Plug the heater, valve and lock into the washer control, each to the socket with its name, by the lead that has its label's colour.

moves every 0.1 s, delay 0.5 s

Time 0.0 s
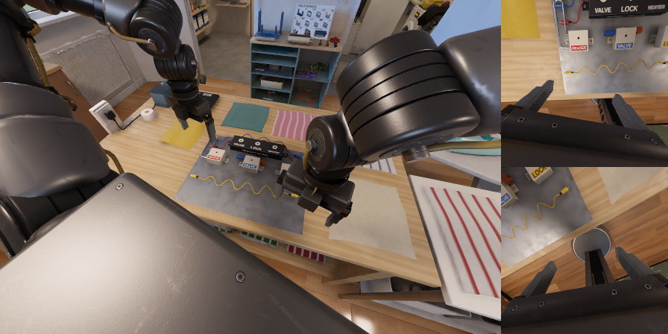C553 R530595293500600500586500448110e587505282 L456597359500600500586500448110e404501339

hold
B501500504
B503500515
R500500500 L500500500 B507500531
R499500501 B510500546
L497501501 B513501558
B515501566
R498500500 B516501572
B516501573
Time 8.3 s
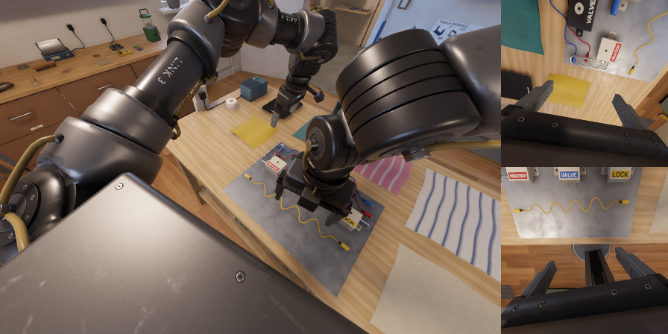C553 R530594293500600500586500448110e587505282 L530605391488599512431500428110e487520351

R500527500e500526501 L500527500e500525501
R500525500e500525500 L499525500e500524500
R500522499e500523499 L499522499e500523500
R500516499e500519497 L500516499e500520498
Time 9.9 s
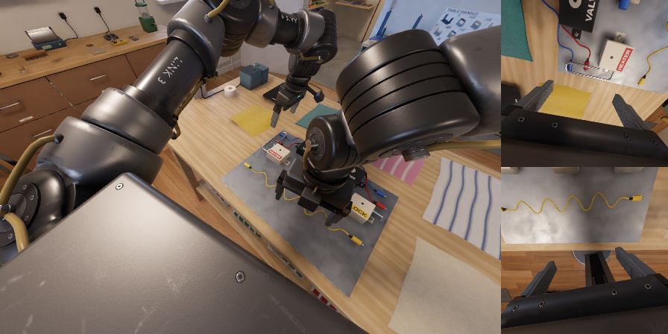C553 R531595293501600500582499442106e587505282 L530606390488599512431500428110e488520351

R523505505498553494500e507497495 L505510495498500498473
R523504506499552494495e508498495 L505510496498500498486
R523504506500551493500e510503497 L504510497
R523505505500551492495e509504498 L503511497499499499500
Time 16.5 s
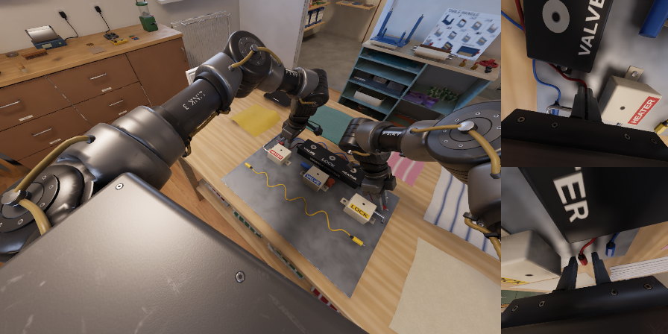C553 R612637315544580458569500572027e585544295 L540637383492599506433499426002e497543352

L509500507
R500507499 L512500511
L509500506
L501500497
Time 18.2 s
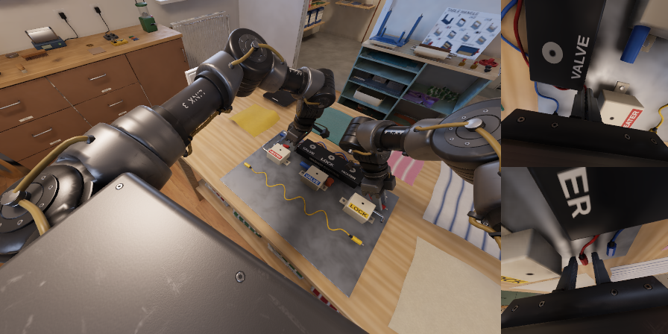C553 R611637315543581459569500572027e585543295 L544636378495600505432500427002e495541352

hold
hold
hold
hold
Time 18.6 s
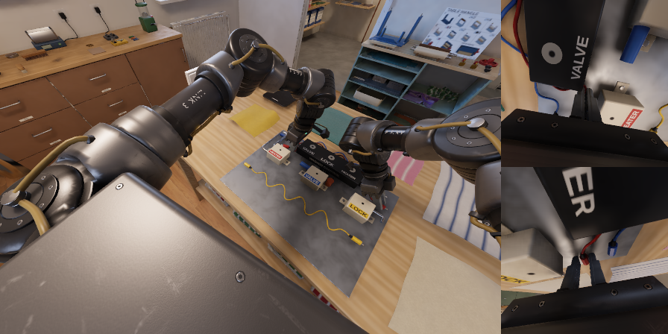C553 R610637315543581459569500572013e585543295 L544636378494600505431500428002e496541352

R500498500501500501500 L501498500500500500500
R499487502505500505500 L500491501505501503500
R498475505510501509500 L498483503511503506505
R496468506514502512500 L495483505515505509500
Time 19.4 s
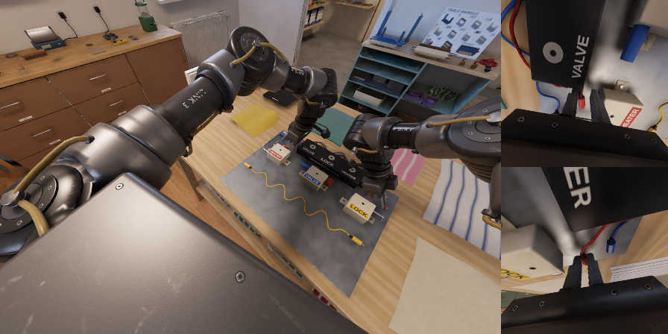C553 R610632316538585464569499572012e591536291 L543633378491599512430502429021e497538350

R496485506514501513500 L491497507515505509500
R496488505514501512500 L493497505513503508500
R496488506514501512500 L494498504510502506500
R496490505511502510500 L496499503506502504500
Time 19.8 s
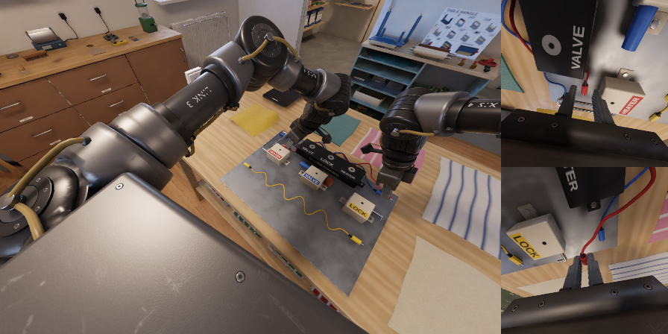C553 R608621319522596481571497570012e606523281 L540630381480592533425507434033e503535346

R498492504508501508500 L497499502503501502503
R498495503505501505500
R499497502503500503500
hold
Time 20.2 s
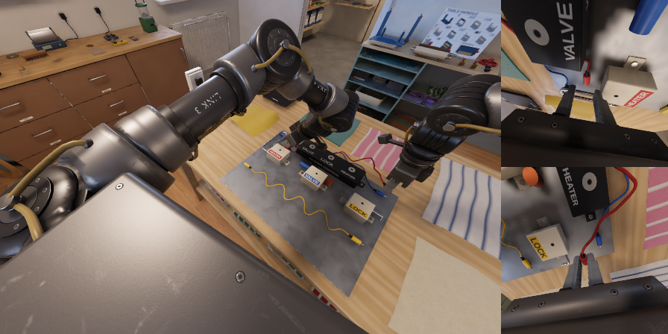C553 R606615322504600501573496568012e620519269 L537629384472582550421510440033e508536342

R499500500501500500500
hold
hold
hold
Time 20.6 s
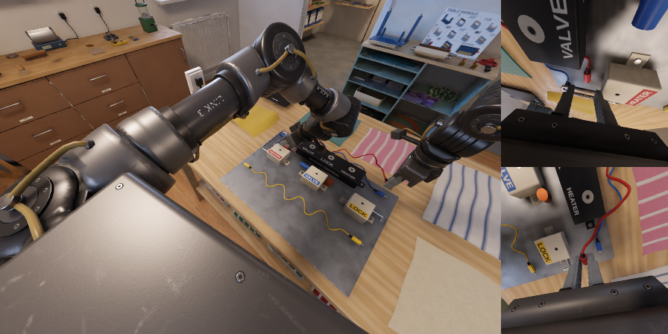C553 R606614323497600508574497567012e626520263 L536629384472581552420510441036e509536341

L501503500499495501494
R500499499 L502505500499489502489
L503507499498485503500
L503508499498485503491
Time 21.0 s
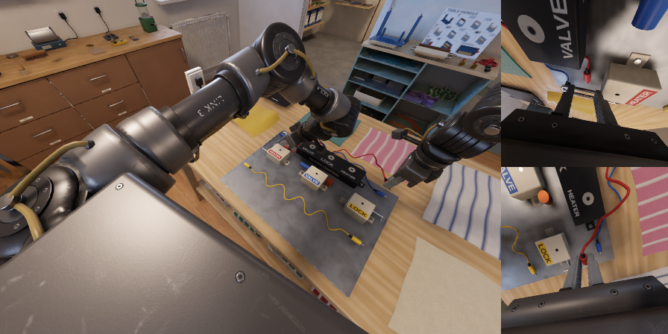C553 R605614322497600508574496567012e626520263 L536629384472581552420510441036e509536341

L502510499499489502500
L501511499499493501500
L500511500
L500510500
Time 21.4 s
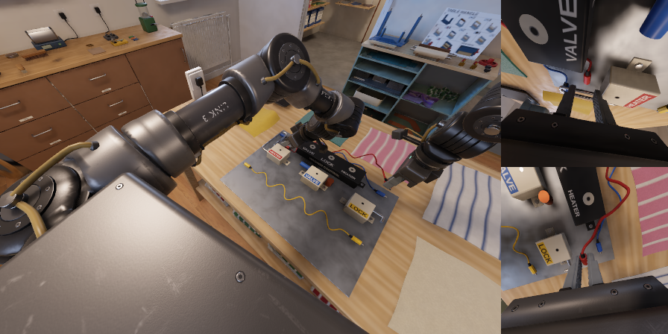C553 R606614322497600508574496567012e626520263 L537631384462581545429507429023e514542338

L500507500
L500504500
R500500500 L500502500
hold
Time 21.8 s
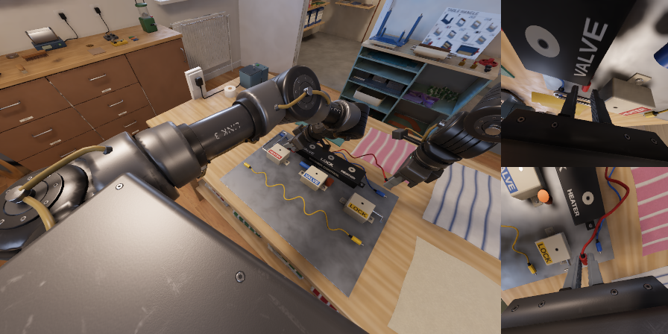C553 R606614322497600508574496567012e626520263 L538634384457581541436505424023e519551333

hold
L500500500500500500476
hold
hold
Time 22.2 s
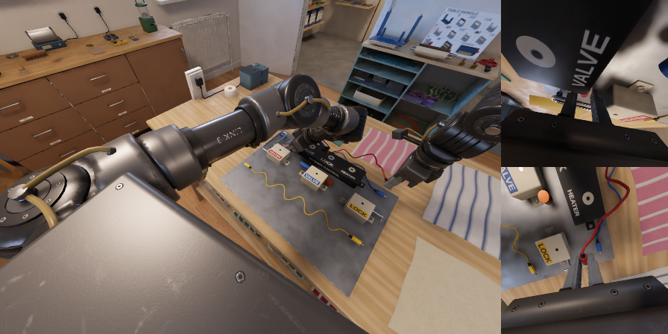C553 R606614322497600508574496567012e626520263 L538637384457581541436505424023e519553333

hold
hold
hold
R499500501 L500498500499500499500
R497500505503500503500 L500487499495501495500
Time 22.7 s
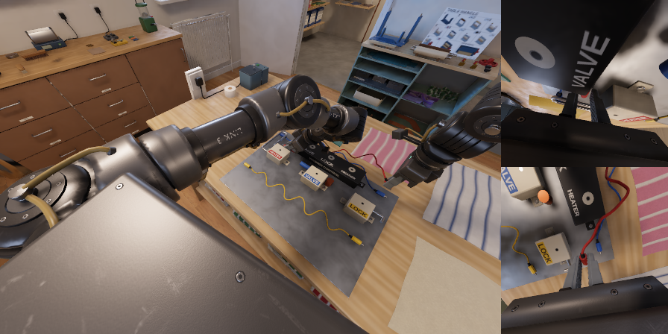C553 R606614322497600508574496567012e626520263 L538637384457581541436505424013e519553332

R495501510507501506500 L499474498490502491500
R494501513509501508500 L499466497486502488500
R493501513510501508500 L499467495485502487500
R494500513510501509500 L499472495485502487500
R494501513510501509500 L498478495485503487500
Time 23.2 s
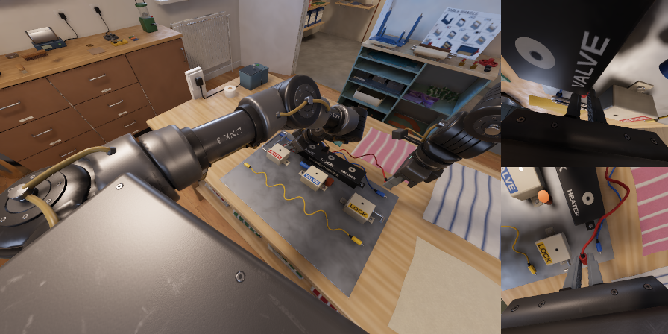C553 R605614323496599509574496567012e626520263 L538635383459582539435504424012e518550334

R494500514510501508500e511511489 L497485495485503487500
R493501514510501508500 L496488495485503487500
R493500513509501508500 L495490495485502487500e463491518
R494500512509501508500 L496490495485502487500
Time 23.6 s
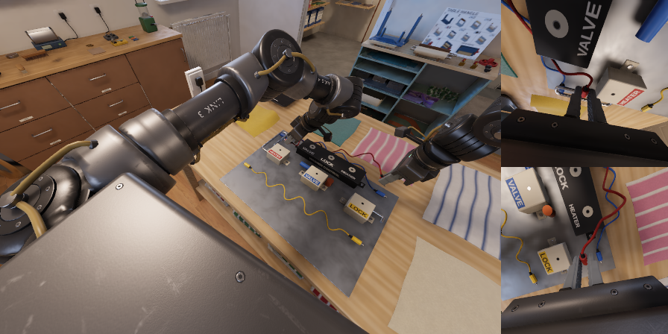C553 R603614328486597522576496565012e632525258 L538623382475594524434501425012e503534346

R495500513510502508500 L496490494485503487500
R495500513510502509500 L496489494485503487500
R494500513510501509500 L495490495485503487500
R494500513510501508500 L495491495486503488500
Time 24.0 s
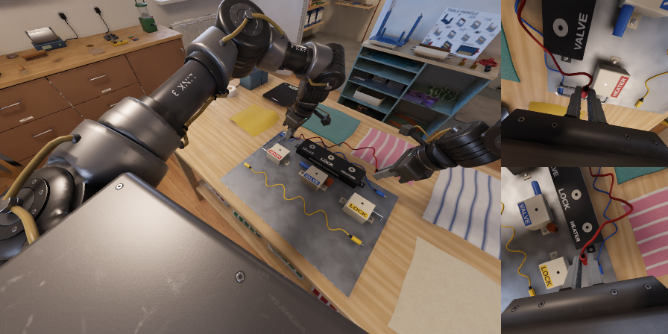C553 R601614333477592533577497564012e636530254 L537618380491599508431499428012e488529354

R494500513510501508500 L495494495486503488500
R494499513510501508500 L495496494485502487500
R494499512509501508500 L495498494485502487500
R494500512509501508500 L494499495485502487500
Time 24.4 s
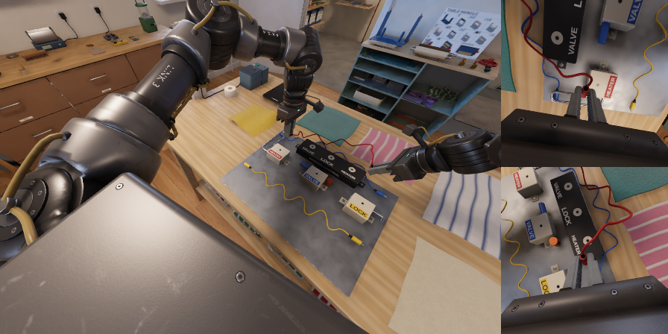C553 R598614339466582545578498562012e640537250 L535614378510598485428497431012e474529359

R495504511508501507500 L494501495485503487500
R497508508507501506500 L494503495485503487500
R498510506506501505500e501515497 L494505494486503487500
R498511504505500504500 L494506495486503488500
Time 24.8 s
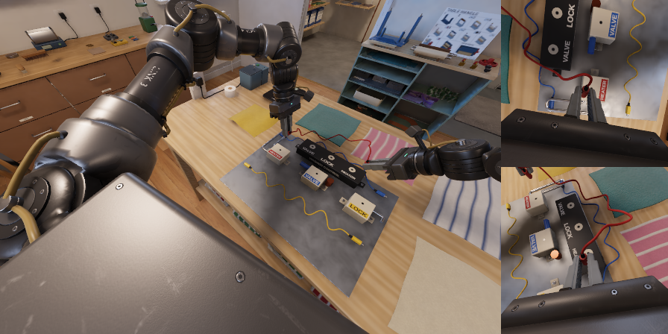C553 R596614344459572556580499561012e642544248 L533612376526591467425497434012e464533363

R499510502503500503500 L494510496487502489500
R499510500 L496514496488502490500
R500507500501500501500 L498517497491501493500
R500505500501500500500 L500516498495501495500
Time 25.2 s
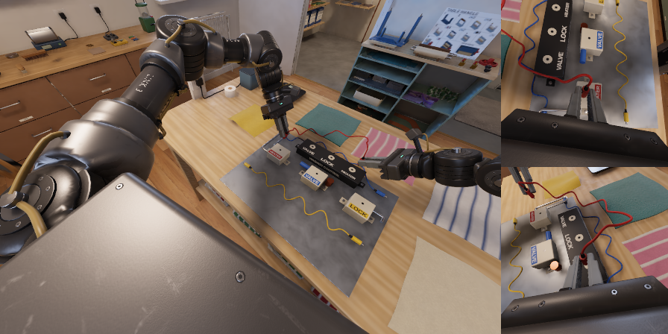C553 R594616347454563562580500560012e643552246 L531613374538579451422498437012e458541365

R500502500 L500512499
R500501499 L500507499499500499500
hold
hold
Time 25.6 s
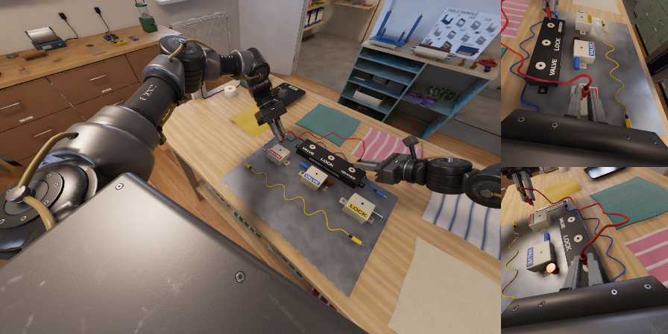C553 R594621348452560564580500560012e643556246 L529617372546563437420499440012e457550365

R500500500
L500500500
hold
hold
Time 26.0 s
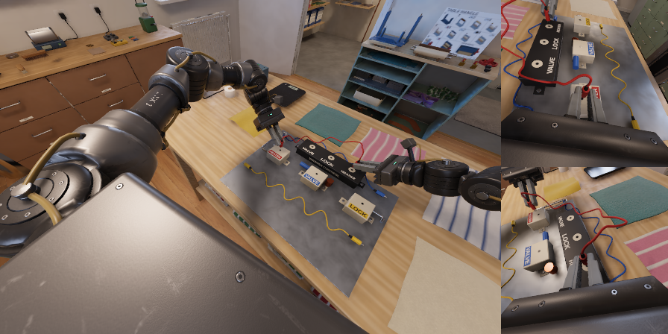C553 R594622348452559565580500560012e643557246 L529622372548559435420500440012e458553365

L500500500
R500502500 L500502500
R500506500 L500506500
R500509500 L500510500
R499510500 L500511500
R500510500 L500511500
R499511499 L500511500
R499514500 L500513500500500500500
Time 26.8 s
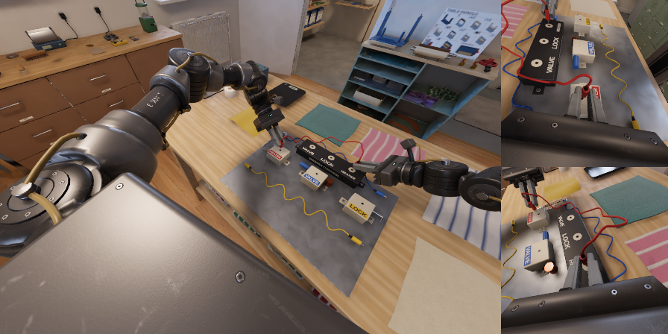C553 R594622348452559565580500560012e643557246 L529622372548559435420500440012e458554365

R499517500 L500516500
R499518500 L500517500
hold
R499510500 L500510500
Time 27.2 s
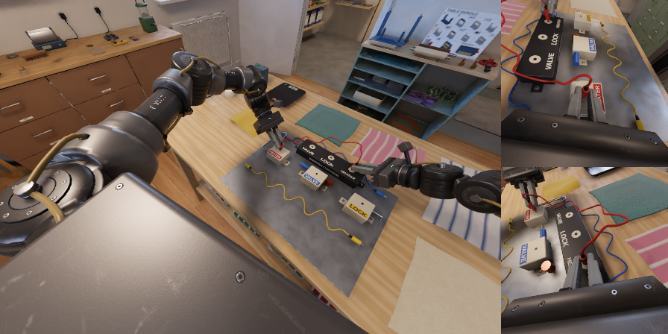C553 R594625348452558566580499559012e643560247 L529626373549559435420500440012e460556366

R499504500 L500504500
R499501500 L500501500
L500500500
hold
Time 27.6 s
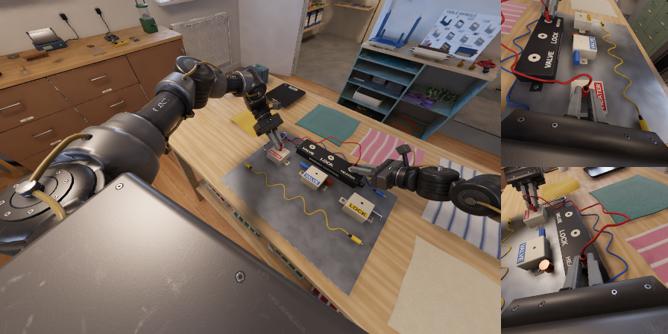C553 R594627349452557567580499559012e643562247 L530627373549557435420501440012e461558366

hold
R499501499499500500516 L500500500500500501516
hold
hold
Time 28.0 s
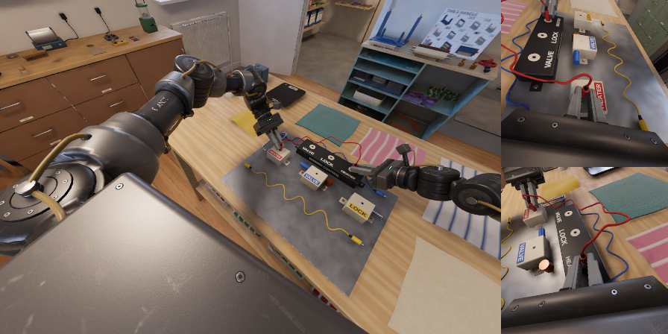C553 R594626348452558565580500559012e643560246 L529627372549558435420500440012e459557365

hold
R503493496 L496493505
R508483488 L490482513501500500500
R510476482498500498500e509475485 L486475515504500502500
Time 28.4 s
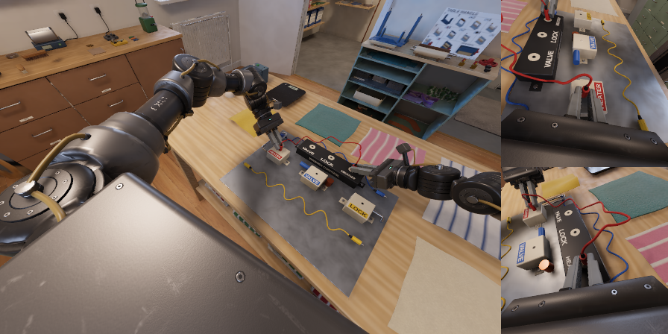C553 R594627348452559565580500559028e643560246 L529627372548559435420499440027e460557365

R506477478494499495500e507469489 L486476509507499506500e495482501
R500480478491498492500 L487480501511499510500e481470501
R496483479488498490500 L488484496513499512500
R494483481487498489500 L489484494515499513500
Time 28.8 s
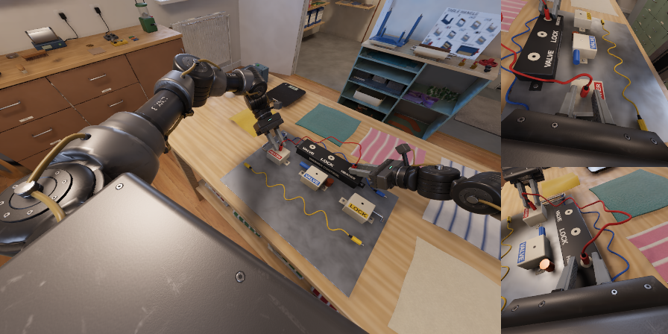C553 R594625347452559565580500560028e644559244 L528625373548559435420499440028e460554365

R493486479486498488500 L489487492515499513500
R493488479486498488500 L490487493515499513500
R494489478486498488500 L490489493516499514500
R493491478486499488500 L489491493516499514500
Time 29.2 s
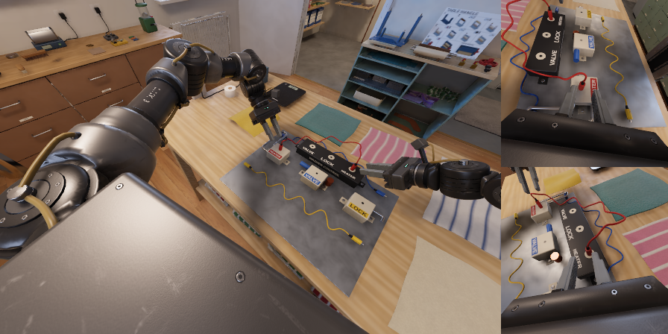C553 R596616338457570557579499561028e645545242 L522615376541572444421498439028e453543365

R492493477486498488500 L488493492515499514500
R491496476486498488500 L487496492515498513500
R492498476486498488500 L487498492515498513500
R492501476486498488500 L487500491515499513500
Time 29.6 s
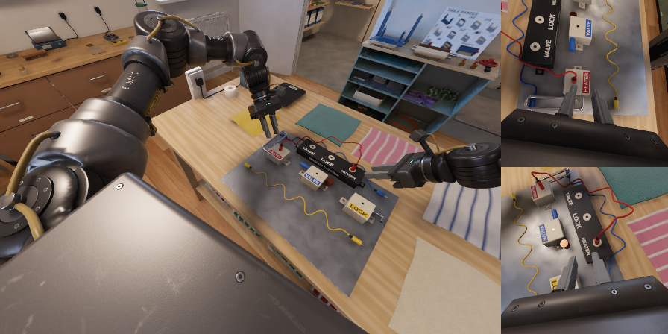C553 R594611329468585542578497563028e641532246 L519611373527588461422497437028e448533364

R492503475485498488500e473478525 L487502491515499514500e518481493
R491505474485498488503 L487504491516499514500e524478491
R491505474486498488500 L487504491516499514500e528476489
R491505474487498488500 L487504490515499514503e531481489
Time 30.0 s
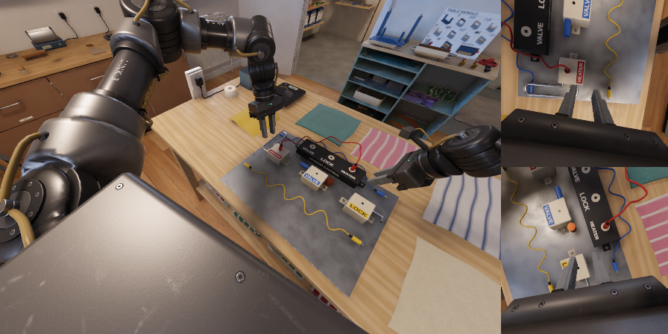C553 R591609321480594528576497565028e634522253 L514609371513597479424496435028e449526363

R492505473486498488500 L487504490515498513500e534483487
R492506474486499488500 L487504491515498513500e538485485
R491507475486499488500 L486504491515499514500e543485481
R491510475486498488500 L487506491515499514500e549489478
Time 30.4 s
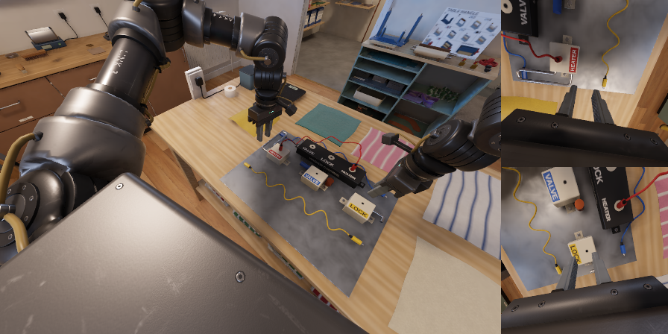C553 R588610312496600509574497567031e624514262 L509610367495600500426496433028e458518359

R491516474486498488500 L487510490516499514500e554495476
R492521476487498489500e460509529 L487517491516498513500e556508477
R493525478488499489500e460513528 L487525491515499513500e558523478
R495523483490499491500e467517523 L489528492513499512500e555529477
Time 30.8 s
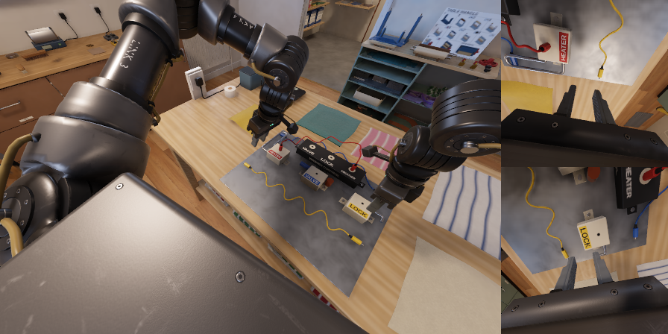C553 R585612301512599491572497569031e612512272 L504612363477595519428497430031e472511354

R495520487492499493500 L491525493511499510500e547528478
R497514491494499496500 L495518495508499507500
R498509494 L497511496505499504500
R499505497498500499500 L498506498
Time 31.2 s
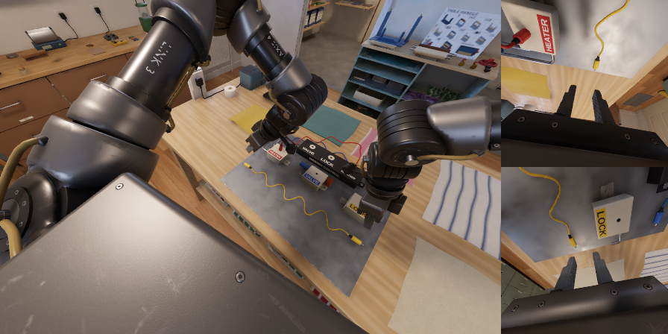C553 R582619292528592474570499572031e598516283 L499616360460583538430499429031e493514346

R499502499499500499500
hold
hold
hold
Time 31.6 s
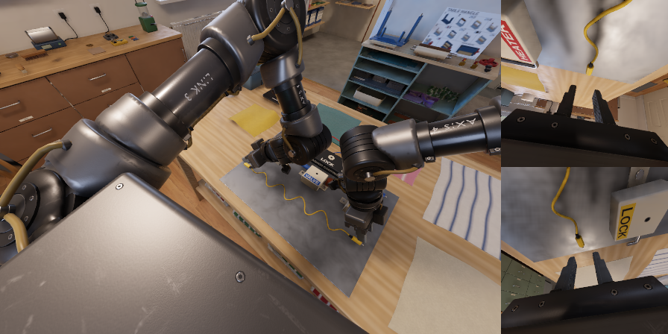C553 R580626287536586465569500572031e591522288 L496625357449572548431500428031e507523339

R500509500500498500496 L500509500500497501496
R498517501500496500500 L499517500500494501500
R498521501500496500500 L499521501500495500500
R499518502 L499518501500497500500
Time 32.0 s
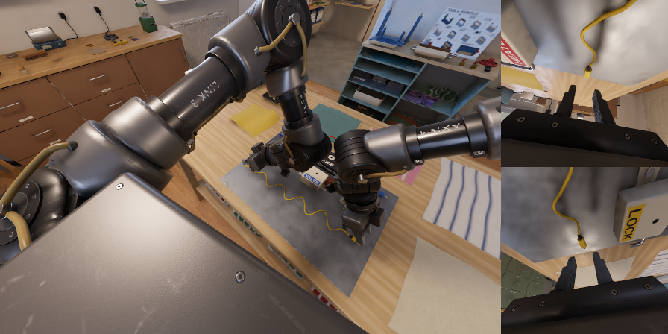C553 R580627286537586464569500572031e590523289 L496626357449571548431500427031e508524339

R500514500500499500500 L499514500
R500510499 L500510499
R500506499 L500506499
R499504500 L500504500
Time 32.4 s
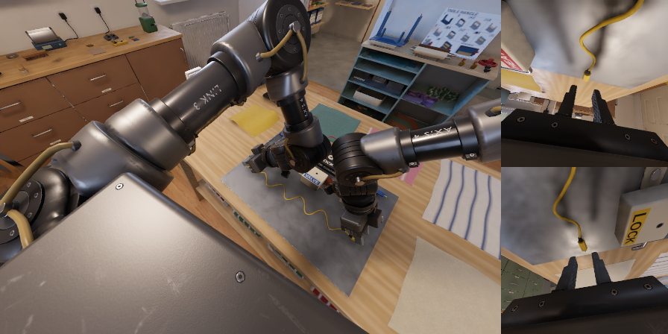C553 R580631287538586465567500575027e589527291 L496630357446570546435499424027e509529340

hold
hold
hold
R500500500500500500473 L500500500500500500472
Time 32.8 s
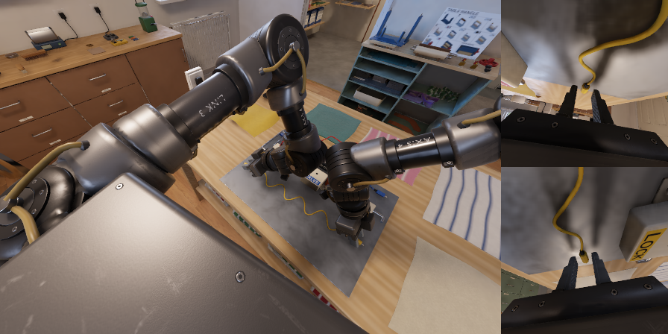C553 R580636287539586466565500576027e588531292 L495636357445570545436499423027e510534340

L500500500
hold
hold
hold
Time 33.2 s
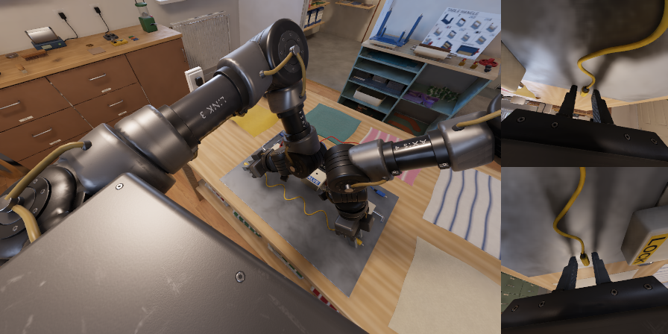C553 R579637287539586466565500576027e588531292 L495636357445570545436499423027e510534340

hold
R500493501503500503500 L503489500498500497500
R500480503507500507500 L509470500493500492500e478460507
R501471505511501511500 L516455499489500488500e463441510
